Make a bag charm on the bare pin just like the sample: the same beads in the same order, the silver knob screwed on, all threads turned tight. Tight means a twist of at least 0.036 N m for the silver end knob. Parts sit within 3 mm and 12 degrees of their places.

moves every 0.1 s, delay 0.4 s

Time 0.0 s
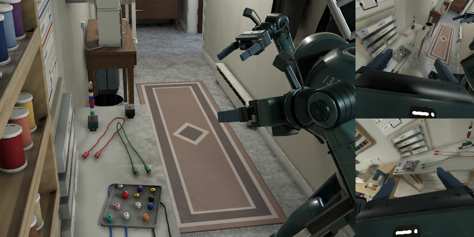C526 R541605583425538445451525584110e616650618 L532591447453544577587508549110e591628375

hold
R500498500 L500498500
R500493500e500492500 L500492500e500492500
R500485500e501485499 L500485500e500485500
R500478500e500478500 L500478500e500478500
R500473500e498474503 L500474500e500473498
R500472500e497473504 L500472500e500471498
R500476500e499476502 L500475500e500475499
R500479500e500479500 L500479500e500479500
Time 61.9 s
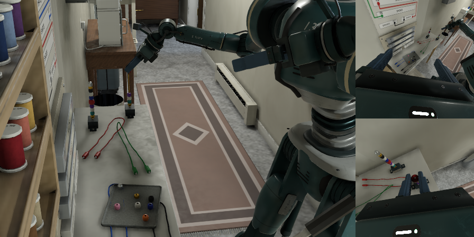C526 R454637641432573503505500600019e565610633 L533561437433544560569508572110e610598385

R500532500
R500534500
R500527500
R500517500500500500511
R500508500
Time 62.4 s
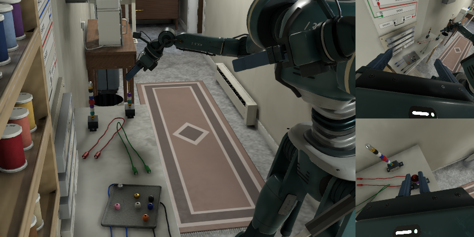C526 R453646641432573503505500600019e565612631 L533561437433544560569508572110e610598384

R500503500
hold
hold
hold
R506497500
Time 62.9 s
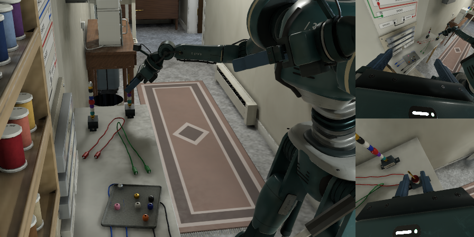C526 R453657641432573503505500600030e565616629 L533561437433544560569508572110e610598385

R513495498500500500495
R522492493500498500500
R526490486500495500500
R520491474500489500500
R509493462500483500500
R503495455500480500500
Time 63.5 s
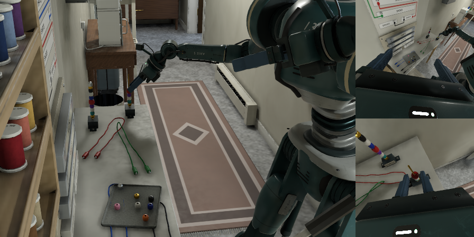C526 R457655641432573503504500600026e568616629 L533561437433544560569508572110e610598384

R503496454500480500500
R505496454500480500500
R505496453500480500500
R505497452500480500500
R504498452499480500500
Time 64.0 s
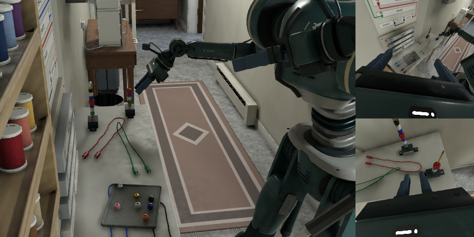C526 R464651624433573486479499598025e576614630 L533561437433544560569508572110e610598385

R505498452499480499500
R505499453500480499500
R506500456500480500500
R506501459500480500500
R505501460500480500500
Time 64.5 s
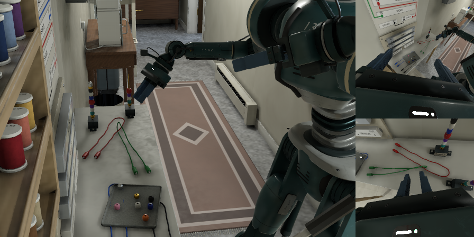C526 R466650599442573464446499584025e572612631 L533561437433544560569508572110e610598385

R505502460500481500500
R506503459500481500500
R506503458500480500500
R506503458500480500500
R506504457500480500500
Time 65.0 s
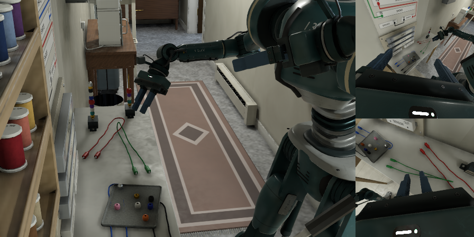C526 R468650576459574446420499560025e562609632 L533561437433544560569508572110e610598384

R506505457500481500500
R506505456500481500500
R506506456500480500500
R506507456500480500500
R506508457500480500500
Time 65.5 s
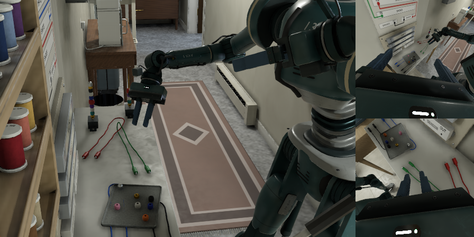C526 R471652554481574435404499528025e548612628 L533561437433544560569508572110e610598384

R506508458500481500500
R506509460500481500500
R506509461500481500500
R505510462500480500500
R505510462501480500500
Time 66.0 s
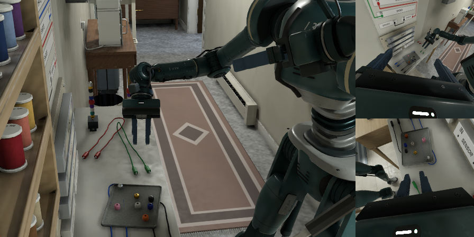C526 R474656531505574433400499492025e534620613 L533561437433544560569508572110e610598384

R505511461501481500500
R505511461500481501500
R504511465500483501500
R504509469500485500500
R503507477500489500500
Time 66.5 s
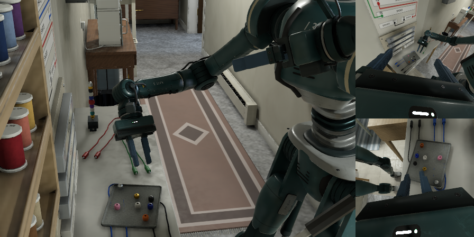C526 R477661510529574439410500457025e521624593 L533561437433544560569508572110e610598384

R502504486500493500500
R500502494
R500501498
R500500500500500501500
hold
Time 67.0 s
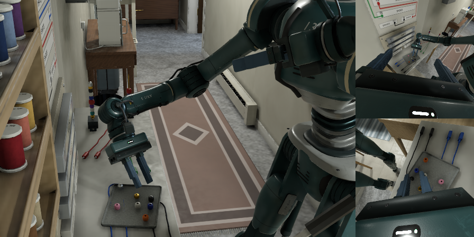C526 R479666494544574449424500435025e512621572 L533561437433544560569508572110e610598384

hold
R502503497e503504495
R506507492
R511513486
R513517484
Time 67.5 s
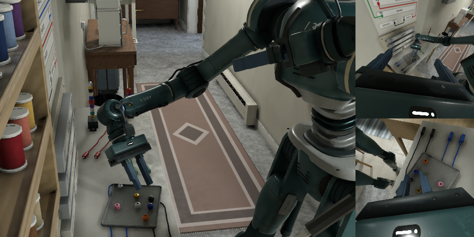C526 R479666493544574450425499433025e511621570 L533561437433544560569508572110e610598385

R510519488
R505518494
R501516499
R500513500
R500507500
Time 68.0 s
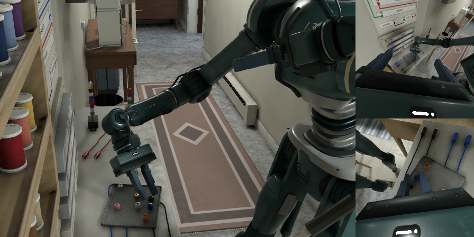C526 R483672488544574450425500433025e514624567 L533561437433544560569508572110e610598385

R500502500
hold
R500501500500500500495
hold
R500500500500500500495
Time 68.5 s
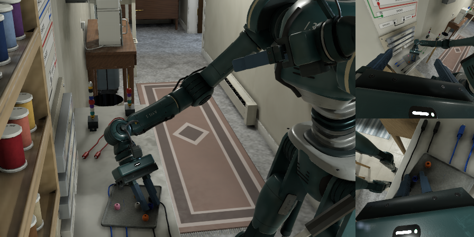C526 R484678487544574450425500433025e515625564 L533561437433544560569508572110e610598385

hold
R500500500500500500495
hold
hold
hold
R500500500500500500496
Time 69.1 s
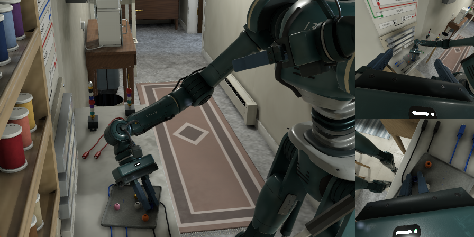C526 R484678487544574450425500433016e515625564 L533561437433544560569508572110e610598385

R500500500500500500505
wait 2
R500494500
R500487501
R499477506500503500500
R498472514500507500500
R495473527500513499500
R493476537500517499500
R493478542500519499500e517503549
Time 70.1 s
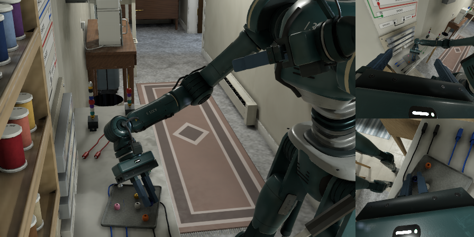C526 R484674487544574450425500434014e515625565 L533561437433544560569508572110e610598385

R493478542499519499500e519501547
R493478542499519499500e520497545
R492479543500519500500e520493544
R492480545500519500500
R491482546500520499500
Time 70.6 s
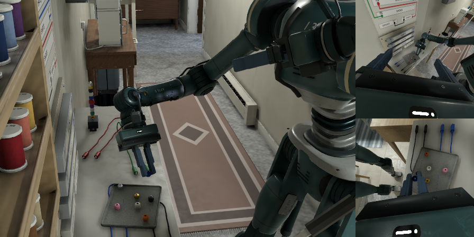C526 R481661504529574440410500456014e519625586 L533561437433544560569508572110e610598385

R491484545500520499500
R491486544500519500500
R492487542500519500500
R492488540500519500500e525483529
R492490539500519500500
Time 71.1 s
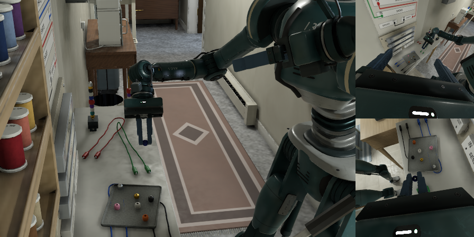C526 R477650527506574433400500491014e530621609 L533561437433543560569508572110e610598384

R492491540500519500500
R492492542500519500500
R492492543500519500500e526484518
R492493544500520500500e527491512
R492493545500520500500e527497508
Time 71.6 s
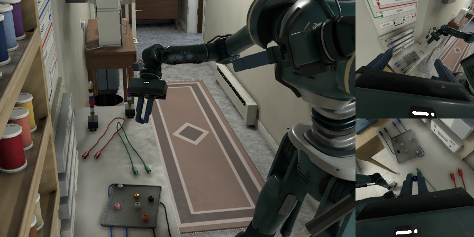C526 R473644549483574435403500526014e543612626 L533561437433544560569508572110e610598385

R491494546500519500500e525502504
R491494546500519500500
R491495547501520500500
R492495548501520499500
R492496548500520499500
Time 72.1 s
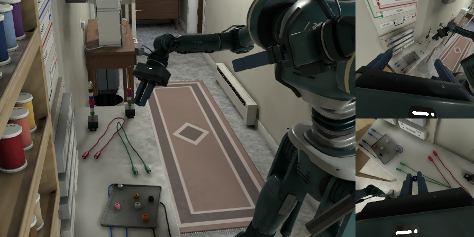C526 R469640573461574445418500558014e557605634 L533561437433544560569508572110e610598385

R492497547500520500500
R493497545500520500500
R493497545501520500500
R493497544501519500500
R493498545500519500500
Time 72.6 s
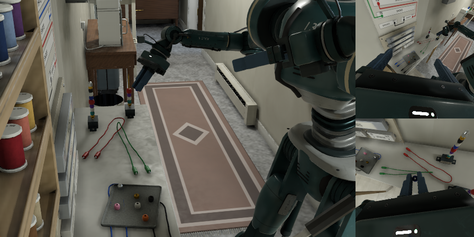C526 R465637598445574462444501583014e567607634 L533561437433544560569508572110e610598384

R494498545500520500500
R494498545500520500500
R495498542501518500500
R495499537501515500500
R496499527500512500500
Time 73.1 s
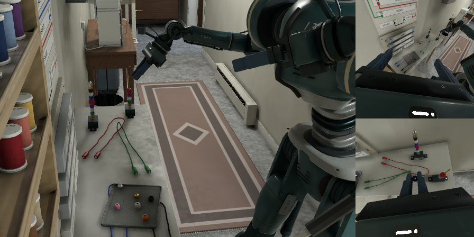C526 R462636621435574483476501597014e571609633 L533561437433544560569508572110e610598384

R498499517500508500500
R499499508
hold
hold
hold
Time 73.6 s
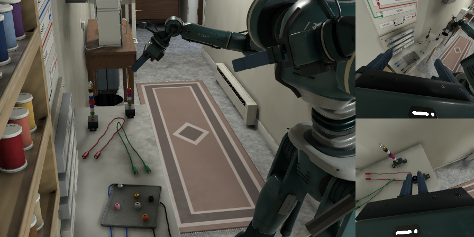C526 R460635639433574501502501600014e570609633 L533561437433544560569508572110e610598384

R495501500
R489503500
R485504501
R486506501
R491507501
R496510500
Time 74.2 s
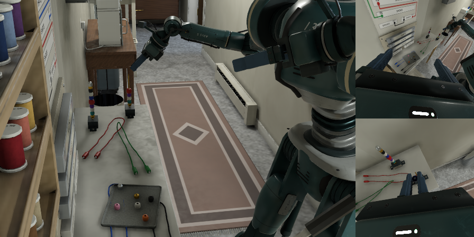C526 R458635641433574503505500600014e569609633 L533561437433544560569508572110e610598384

R499512500
R500515499
R501523500
R501529500
R500526500
